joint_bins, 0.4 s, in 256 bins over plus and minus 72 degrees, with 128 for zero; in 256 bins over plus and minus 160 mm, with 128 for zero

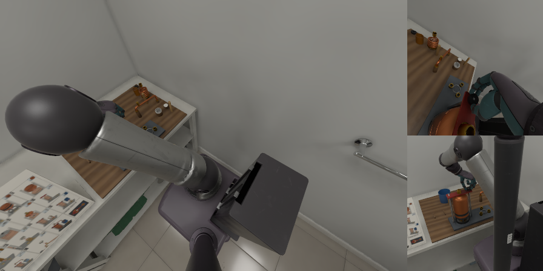R joints -36 35 -31 85 -18 76 113, 544 14 1028, 1 0 -100, -15 -99 -1, 19, tips 6 28 123, 25 60 125, 6 65 125, -10 41 59, -21 40 54. Torso joints 678. Base. Camera -17 100 1547, 30 -42 -86, -81 -58 0

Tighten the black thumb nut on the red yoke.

124 119 130 141 116 108 111 14 130 129 128 128 128 128 128 128 128 128 129 127 128 128 127 128 128 128 128
